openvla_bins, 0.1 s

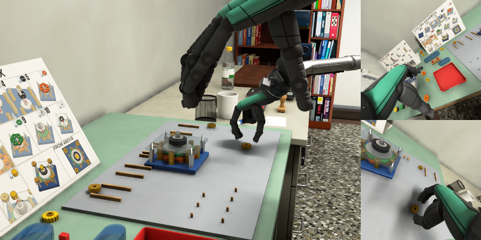R 185 43 1141, -1 96 28, -78 -18 59, 38, tips 15 21 124, 23 73 125, 6 74 126, -10 40 66, -22 39 60. L 73 -25 445, -1 96 28, 98 7 -21, 96, tips 15 12 123, 21 -106 124, 4 -106 125, -13 -107 122, -28 -104 102. Base. Camera 408, 1 -96 -28

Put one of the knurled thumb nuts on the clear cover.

128 131 128 128 128 128 101 128 128 128 128 128 128 128 128 128 128 128 128 128 128 128 128 128 128 128 128 128 255 128 128 128 128 128 128 128 128 128 128 128 128 128 128 128 128 128 128
